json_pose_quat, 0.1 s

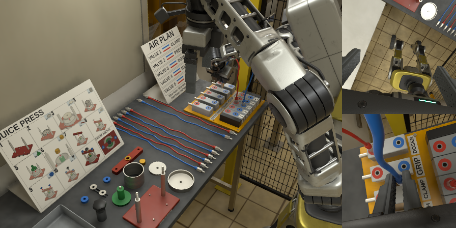R 441 -533 126, -11 -56 -82, -96 26 -4, 12. L 361 182 563, 0 0 -100, 0 -100 0, 110. Base. Camera 183 828 952, 28 -75 -60, -93 -36 0
{"right": {"position": [0.441, -0.533, 0.126], "rotation": [0.222, 0.576, -0.762, 0.197], "gripper": 0.012}, "left": {"position": [0.361, 0.182, 0.563], "rotation": [0.001, 1.000, 0.001, 0.000], "gripper": 0.110}, "base": [0.000, 0.000, 0.000]}

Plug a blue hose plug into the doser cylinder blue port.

{"right": {"position": [0.427, -0.578, 0.122], "rotation": [0.242, 0.582, -0.747, 0.210], "gripper": 0.000}}
